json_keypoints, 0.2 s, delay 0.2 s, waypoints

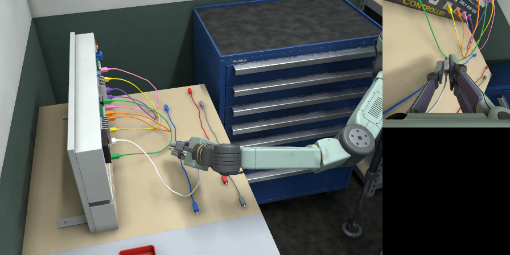R 907 228 67, 57 -67 -48, -28 -71 65, 10. Base. Camera 814 1185 914, 4 -78 -62, -100 -3 -3
{"arm": {"points": [839.1, 308.2, 125.0, 911.4, 238.6, 57.6, 903.1, 217.5, 77.0]}, "base": [0.0, 0.0, 0.000]}

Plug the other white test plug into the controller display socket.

{"arm": {"points": [858.6, 289.0, 122.5, 938.2, 219.9, 64.2, 937.1, 208.0, 80.3]}, "base": [0.2, -0.1, 0.000]}
